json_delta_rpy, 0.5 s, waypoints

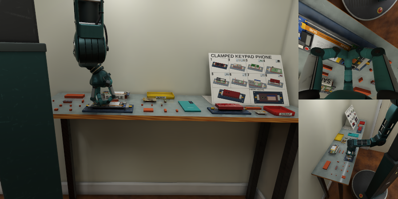R 226 241 24, 1 2 -100, -77 64 0, 0, tips 0 -8 136, 6 4 134, -7 4 135. Base. Camera -163 -530 296, 64 72 -28, 75 -66 3

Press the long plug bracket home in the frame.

{"arm": {"position": {"x": 7.5, "y": -6.6, "z": 8.3}, "rotation": {"roll": -0.8, "pitch": 0.5, "yaw": 0.0}, "thumb": {"thumb_x": 0.0, "thumb_y": 1.0, "thumb_z": -0.8}, "index": {"index_x": -2.6, "index_y": -1.6, "index_z": -0.7}, "middle": {"middle_x": 3.1, "middle_y": -1.5, "middle_z": -0.7}}, "base": {"forward": 0.1, "left": 0.0, "turn_left": 0.0}}
